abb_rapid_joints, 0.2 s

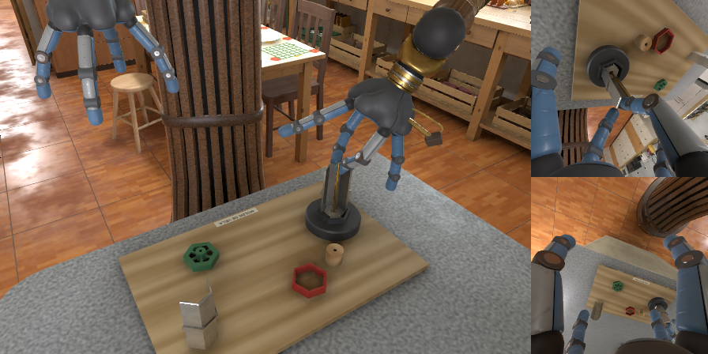R joints 47 99 -77 118 104 -97 -18, 577 -158 1240, 0 0 -100, 0 100 0, 195, tips 0 -110 179, 109 0 179, 0 109 179, -109 0 179. L joints 68 91 -98 109 -67 62 30, 631 261 1084, 2 -51 -86, 100 -4 4, 10, tips 0 15 178, 129 0 170, 0 -15 178, -132 0 169. Torso joints 408. Camera 1278 39 1522, -81 9 -58, 11 99 0
T_ROB_R: MoveAbsJ [47.1,99.2,-77.3,117.6,104.0,-96.8,-17.7], vmax, fine, tool0;
T_ROB_R: g_MoveTo 195.4;
T_ROB_R: Set_thumb [0.0,-109.6,178.9];
T_ROB_R: Set_index [109.4,0.0,179.0];
T_ROB_R: Set_middle [0.0,109.4,179.0];
T_ROB_R: Set_ring [-109.4,0.0,179.0];
T_ROB_L: MoveAbsJ [68.0,91.0,-98.0,108.9,-66.8,62.4,30.4], vmax, fine, tool0;
T_ROB_L: g_MoveTo 10.2;
T_ROB_L: Set_thumb [0.0,14.8,178.0];
T_ROB_L: Set_index [128.7,0.1,169.9];
T_ROB_L: Set_middle [-0.3,-15.0,178.5];
T_ROB_L: Set_ring [-132.5,0.2,168.7];
Set_torso [408.2];

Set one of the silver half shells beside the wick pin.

T_ROB_L: g_MoveTo 11.5;
T_ROB_L: Set_thumb [0.0,15.6,178.2];
T_ROB_L: Set_index [141.9,0.1,160.8];
T_ROB_L: Set_middle [-0.3,-15.9,178.6];
T_ROB_L: Set_ring [-142.4,0.2,160.9];
